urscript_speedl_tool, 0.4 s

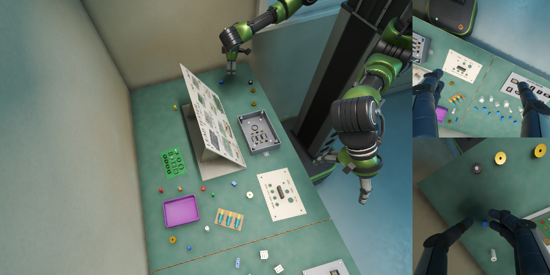R 52 831 897, 0 100 0, -13 0 -99, 26, tips 0 -22 145, 12 21 147, -12 21 147. L 317 657 247, 0 100 0, 56 0 -83, 126, tips 0 75 145, 12 -74 147, -12 -74 147. Base. Camera 926, -8 85 52, 100 9 0

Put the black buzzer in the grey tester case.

speedl(in_tool([0.086, -0.003, 0.000, -0.15, -0.11, 1.20]), a=5) # right
rq_move(203) # right
set_thumb([0.000, 0.000, 0.000]) # right
set_index([0.000, 0.000, 0.000]) # right
set_middle([0.000, 0.000, 0.000]) # right
speedl(in_tool([0.000, 0.000, 0.000, 0.00, 0.00, 0.00]), a=5) # left
rq_move(0) # left
set_thumb([0.000, 0.000, 0.000]) # left
set_index([0.000, 0.000, 0.000]) # left
set_middle([0.000, 0.000, 0.000]) # left
set_base([0.000, 0.000, 0.000])
